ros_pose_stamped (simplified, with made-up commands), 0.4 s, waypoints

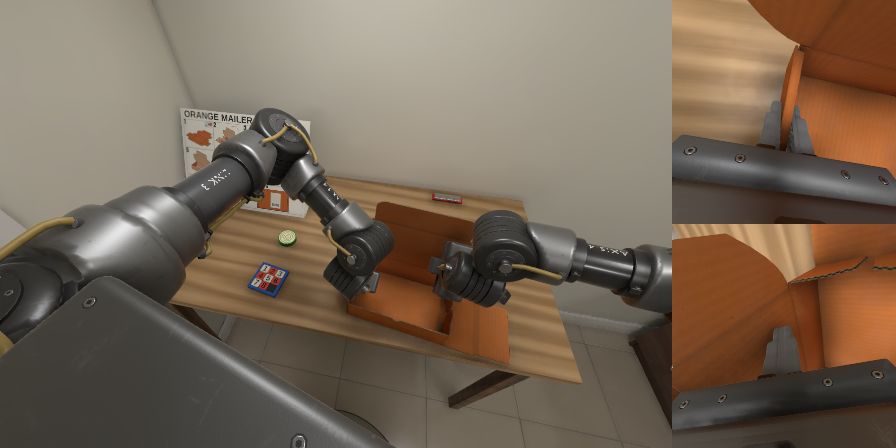R 545 -27 127, 60 16 -79, -78 -10 -62, 0. L 475 150 44, 50 6 -87, 12 -99 0, 9. Base. Head 27 49. Camera 119 36 687, 58 29 -76, 45 -89 0
right_pose: {position: {x: 0.5450, y: -0.0268, z: 0.1266}, orientation: {x: -0.719, y: 0.613, z: -0.188, w: 0.269}}
right_gripper: {position: 0.0000}
left_pose: {position: {x: 0.4750, y: 0.1503, z: 0.0443}, orientation: {x: -0.964, y: -0.060, z: -0.258, w: 0.015}}
left_gripper: {position: 0.0090}
base: {forward: 0.0000, left: 0.0000, turn_left: 0.000}
head: {pan: 0.469, tilt: 0.861}

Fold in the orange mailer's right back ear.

right_pose: {position: {x: 0.5594, y: -0.0307, z: 0.1269}, orientation: {x: -0.728, y: 0.603, z: -0.181, w: 0.273}}
left_pose: {position: {x: 0.4743, y: 0.1501, z: 0.0438}, orientation: {x: -0.964, y: -0.059, z: -0.259, w: 0.013}}
left_gripper: {position: 0.0066}
base: {forward: 0.0001, left: 0.0000, turn_left: 0.000}
